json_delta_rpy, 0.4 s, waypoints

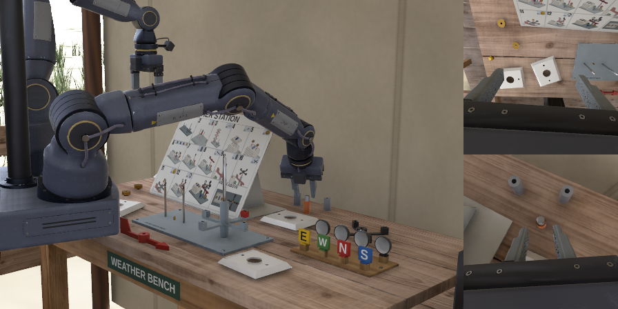R 733 -45 67, 38 38 -84, 71 -71 0, 36. L 400 300 319, 0 0 -100, 20 -98 0, 110. Base. Camera -310 -1598 533, 45 87 -19, 89 -46 0

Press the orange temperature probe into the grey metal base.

{"right": {"position": {"x": 17.6, "y": 14.5, "z": -39.1}}, "left": {"position": {"x": 0.5, "y": 0.2, "z": -0.2}, "rotation": {"roll": 0.0, "pitch": 0.1, "yaw": 0.0}}, "base": {"forward": -0.1, "left": 0.1, "turn_left": 0.0}}
